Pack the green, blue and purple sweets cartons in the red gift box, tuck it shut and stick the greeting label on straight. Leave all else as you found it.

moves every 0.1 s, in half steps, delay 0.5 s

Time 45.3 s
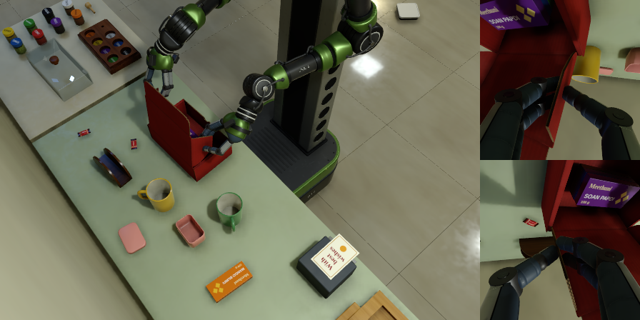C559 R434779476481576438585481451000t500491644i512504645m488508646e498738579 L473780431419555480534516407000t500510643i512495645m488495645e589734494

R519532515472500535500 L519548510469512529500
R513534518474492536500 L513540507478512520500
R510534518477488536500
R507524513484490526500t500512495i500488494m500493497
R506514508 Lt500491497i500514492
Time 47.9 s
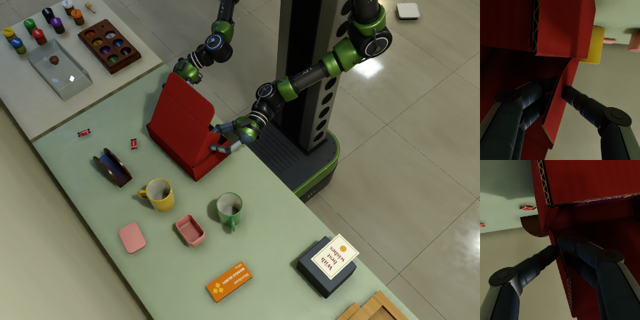C559 R442789478454541421583489445001t500489645i512506646m488508646e497735592 L477788436407518467534504406000t500509644i512494645m488494646e594733490

R534454552507490496500t500479501i500523501m500523501
R536422540515474487500i500516500
R537388528525456480500t500494500
R537368519531446477500
R534362511535442478500
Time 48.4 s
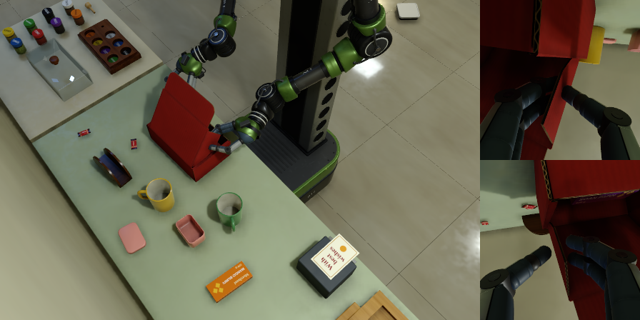C559 R446786484454541421583489446033t500473645i512523646m488523646e496733600 L477788436407518468534504406000t500509644i512494645m488494645e593733490

R524366498536440482500
R511374480539438485500
R488386455541436489500
R467398433542434491500
R447412413544434495500
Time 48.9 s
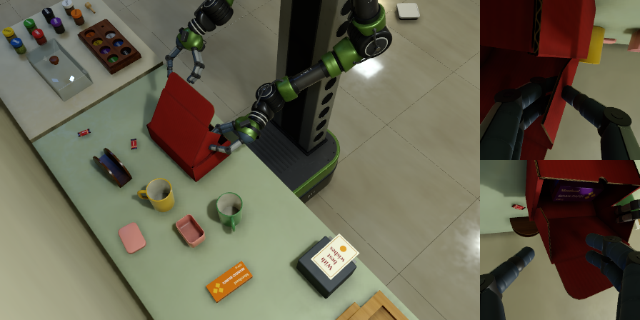C559 R454766491481558421593485466061t500460646i512539646m488539647e506727611 L477788436407518467534504406000t500509644i512494645m488494645e593733490

R436422402544436498500
R441440391547434503500
R458462385550432506500
R491498386550432512500
R520530392546436516500
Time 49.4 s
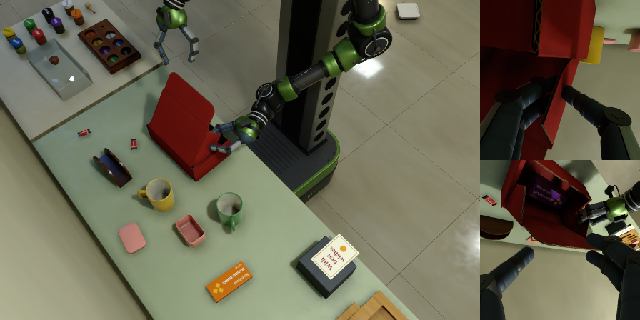C559 R452743482517579441598481503062t500460646i512539646m488539647e500738579 L477788436407518467534504406000t500509644i512494645m488494645e593733490

R545558401540442519500
R557572408534446519500
R563578414532448522500
R563574425527450521500
R557558461517466517500
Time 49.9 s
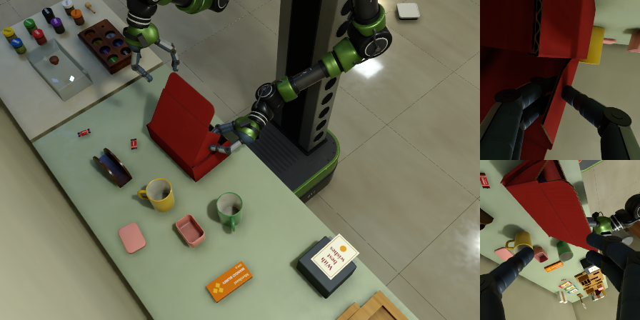C559 R445738461531593483589478540062t500460646i512539646m488539647e477733539 L477788436407518467534504406000t500509644i512494645m488494645e594733490

R551540499
R544532529
R539534537 L500506500
R533540535
R529546528 L499504499
